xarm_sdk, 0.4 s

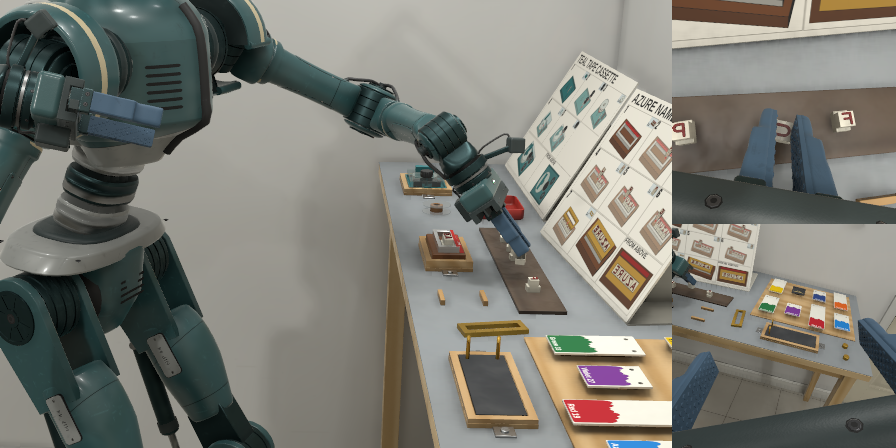R 290 -346 315, 82 52 -24, 57 -72 38, 110. L 590 222 58, 62 10 -77, 15 -99 0, 13. Base. Camera 930 -1292 554, -38 88 -29, 91 40 3
right.set_servo_cartesian([290.1, -345.7, 314.9, 121.6, -63.1, 93.9])
right.set_gripper_position(850)
left.set_servo_cartesian([590.2, 221.6, 57.8, -179.6, -39.2, 8.6])
left.set_gripper_position(101)
base.move(0.0, 0.0, 0.0)

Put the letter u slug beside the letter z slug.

right.set_servo_cartesian([289.8, -345.4, 315.1, 121.6, -63.1, 94.0])
left.set_servo_cartesian([525.7, 244.8, 94.8, -180.1, -38.7, -23.7])
left.set_gripper_position(70)
base.move(0.0, 0.2, 0.0)
